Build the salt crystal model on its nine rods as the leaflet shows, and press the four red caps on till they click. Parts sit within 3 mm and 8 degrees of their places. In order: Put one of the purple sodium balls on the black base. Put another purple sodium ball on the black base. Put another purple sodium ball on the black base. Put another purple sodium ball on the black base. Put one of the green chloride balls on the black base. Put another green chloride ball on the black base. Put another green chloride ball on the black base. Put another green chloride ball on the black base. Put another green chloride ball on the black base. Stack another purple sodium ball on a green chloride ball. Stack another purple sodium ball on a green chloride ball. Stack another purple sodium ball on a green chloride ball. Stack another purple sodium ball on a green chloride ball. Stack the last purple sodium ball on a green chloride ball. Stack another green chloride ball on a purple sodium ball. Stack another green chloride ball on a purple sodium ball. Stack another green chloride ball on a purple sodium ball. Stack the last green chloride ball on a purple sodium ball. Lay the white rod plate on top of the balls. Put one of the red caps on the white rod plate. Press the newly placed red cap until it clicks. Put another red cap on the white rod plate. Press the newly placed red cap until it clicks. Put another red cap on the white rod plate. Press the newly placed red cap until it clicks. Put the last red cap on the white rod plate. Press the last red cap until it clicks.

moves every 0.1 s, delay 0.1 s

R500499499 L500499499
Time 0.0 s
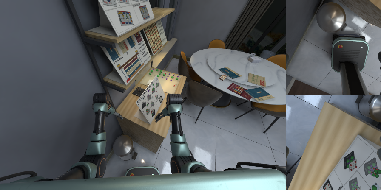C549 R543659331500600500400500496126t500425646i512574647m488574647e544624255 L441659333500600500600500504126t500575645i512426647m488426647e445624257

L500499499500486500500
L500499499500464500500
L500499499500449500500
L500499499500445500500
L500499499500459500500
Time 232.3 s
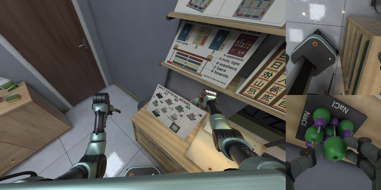C549 R614675370505596526402500522028t500478645i512523647m488523647e591607278 L441659332500600500565500576126t500575645i512426647m488426647e444624256

R499506499
R499507499
R499504499
Rt500504499i500496499
Rt500501500i500499500m500498500
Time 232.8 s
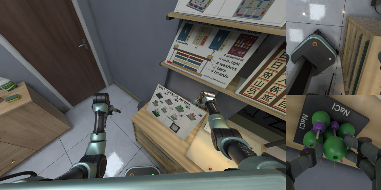C549 R614678370506596526402500522028t500478645i512523647m488523647e590607279 L441659332500600500565500576126t500575645i512426647m488426647e444624256

Rt500499500i500501500m500501500
Rt500498500i500502500m500502500
Rt500497500i500504500m500504500
Rt500497500i500504500m500504500
Rt500497500m500502500
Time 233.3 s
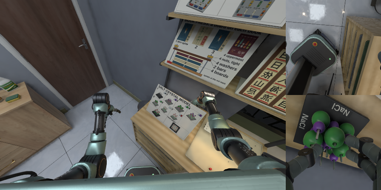C549 R614678370506596526402500522034t500475646i512526647m488526647e590607279 L441659332500600500565500576126t500575645i512426647m488426647e444624256

Ri500501500
R500497499
R501491497t500499500
R503485494
R512486482
R522490470t500499500i500501500m500501500
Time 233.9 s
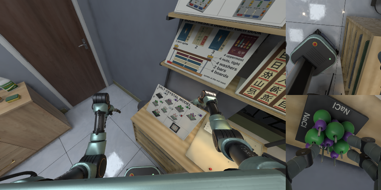C549 R614675369506596526402500522039t500472646i512528647m488528647e592607277 L441659332500600500565500576126t500575645i512426647m488426647e445624256

R529496461502499500500
R532499458503498499500t500498500i500502500
R533501456503498499500
R532503457503499500500t500498500m500502500
R531504457503499500500
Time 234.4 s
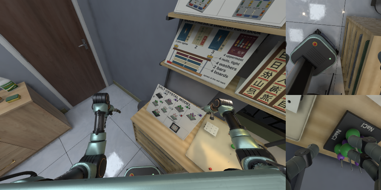C549 R630673350507595529402501520042t500470646i512529647m488529647e609606255 L441658332500600500565500576126t500575645i512426647m488426647e444624257

R532505457503498500500i500501500
R533506456503498500500t500499500
R533506456503498499500t500498500i500502500m500502500
R532506457503498499500
R532507457503498500500t500498500i500502500
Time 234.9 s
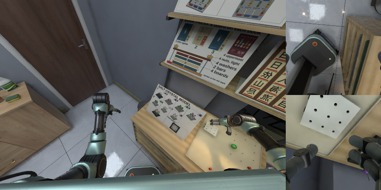C549 R648677327506594535402500517045t500468646i512530647m488531647e625591235 L441659333500600500565500576126t500575645i512426647m488426647e444624257

R532507457504498500500
R532506457
R532507456503499500500
R530507460503499500500
R526509465
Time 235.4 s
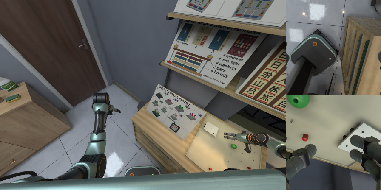C549 R665681304505591540401500514048t500467646i512532647m488532647e633575228 L441659333500600500565500576126t500575645i512426647m488426647e444624257

R519510475501500499500
R511512484
R504513492
R501508496
R499502498
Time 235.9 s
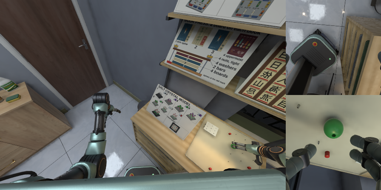C549 R675688292506590542401500514048t500467646i512532647m488532647e629582225 L441659333500600500565500576126t500575645i512426647m488426647e444624257

R499499499
R499498499500500500500
hold
hold
R499504499
